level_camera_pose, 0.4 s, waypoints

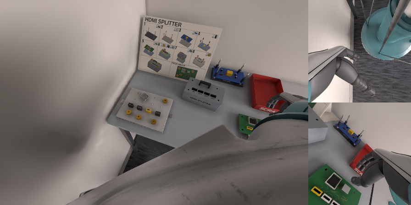R 523 484 271, -1 100 1, 28 -1 96, 31, tips 15 24 124, 21 70 125, 4 70 125. L -203 834 -239, 31 70 -64, 28 -71 -65, 96, tips 15 12 123, 21 -106 124, 4 -106 125. Base. Head -26 57. Camera 1430, 0 84 54, 100 0 0
R631621318499600501528499596031t500500500i500500500m500500500 L449709190531570436528429435096t500500500i500500500m500500500 B500500500 E500500

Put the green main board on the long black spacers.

R631622309500600500533500594030i500499500m500499500 L449709190531570435528429436096 E501500
